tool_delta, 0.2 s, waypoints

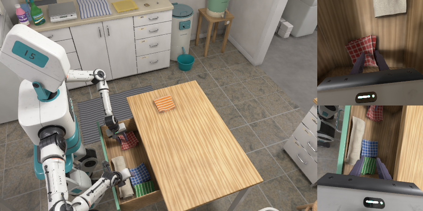R -163 1297 609, 25 86 45, 86 -41 30, 47. L -244 1451 955, 21 97 8, -92 23 -33, 40. Base. Camera 2077, 0 75 66, 100 -1 0

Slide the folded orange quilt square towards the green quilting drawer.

R500500500 L500501496 B500500500
